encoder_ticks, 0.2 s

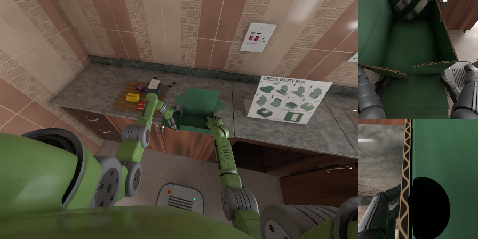R joints -11 -28 64 50 2 -42 -67, 621 -120 914, 78 5 -63, -6 100 1, 9, tips 19 -13 143, 18 11 142, -18 9 144, -18 -13 143. L joints 11 13 51 14 79 -109 18, 564 108 907, 0 -72 -70, -100 2 -2, 126, tips 18 95 134, 18 -107 125, -18 -71 145, -18 57 145. Torso joints 799. Base. Head 12 56. Camera 96 14 1634, 55 12 -83, 21 -98 0
1928,1734,2781,2619,2071,1565,1290,9,19,-13,143,18,11,142,-18,9,144,-18,-13,143,2168,2193,2630,2210,2952,813,2249,126,18,95,134,18,-107,125,-18,-71,145,-18,57,145,799,0,0,2048,2185,2686

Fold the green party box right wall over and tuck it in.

1919,1742,2742,2617,1998,1624,1331,10,18,-13,143,18,13,143,-18,2,141,-18,-7,141,2166,2207,2609,2201,2951,818,2247,126,18,94,134,18,-106,126,-18,-66,147,-18,57,146,797,0,0,2048,2183,2686
